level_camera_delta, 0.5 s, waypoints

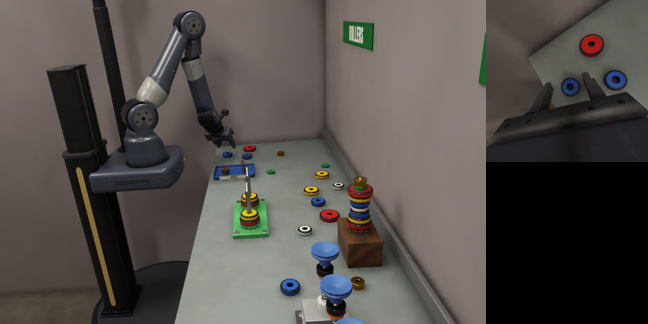R -119 527 1591, 23 76 61, 94 0 -35, 60. Base. Camera 580, -3 36 93, 100 9 0

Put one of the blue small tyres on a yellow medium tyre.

R501536499501495500477 B500500500
